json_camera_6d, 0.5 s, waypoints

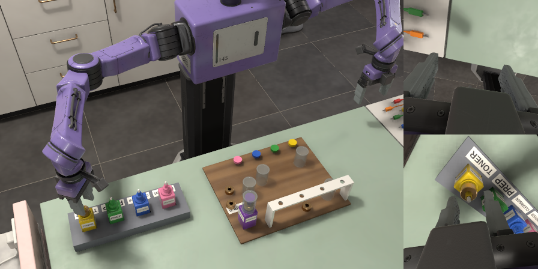R -310 180 1172, 2 69 72, 29 -70 65, 39. L 561 -132 1481, 0 68 73, -91 30 -28, 94. Base. Camera 1971, 0 -68 -73
{"right": {"position": [-0.310, 0.180, 1.172], "rotation": [-0.956, -0.198, 0.218, 0.294, -0.697, 0.654], "gripper": 0.039}, "left": {"position": [0.561, -0.132, 1.481], "rotation": [0.411, 0.665, -0.623, -0.912, 0.300, -0.281], "gripper": 0.094}, "base": [0.000, 0.000, 0.000]}

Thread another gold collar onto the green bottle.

{"right": {"position": [-0.199, 0.136, 1.178], "rotation": [-0.914, 0.302, -0.270, -0.405, -0.661, 0.631], "gripper": 0.039}, "left": {"position": [0.561, -0.132, 1.482], "rotation": [0.411, 0.665, -0.623, -0.912, 0.300, -0.281], "gripper": 0.094}, "base": [0.000, 0.000, 0.000]}
